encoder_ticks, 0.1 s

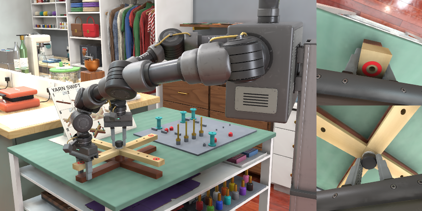R joints 93 -12 -130 53 -57 25 -139, 606 -10 93, 0 0 -100, 85 52 0, 31. L joints 81 0 -127 36 -59 23 30, 654 165 18, 0 0 -100, 96 -27 0, 36. Torso joints 831. Base. Camera -133 1239 600, 40 -88 -24, -91 -41 -1
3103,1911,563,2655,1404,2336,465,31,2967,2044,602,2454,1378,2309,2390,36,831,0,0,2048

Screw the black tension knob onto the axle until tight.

3078,1915,628,2615,1339,2298,678,0,2966,2043,601,2452,1378,2311,2390,26,831,0,0,2048
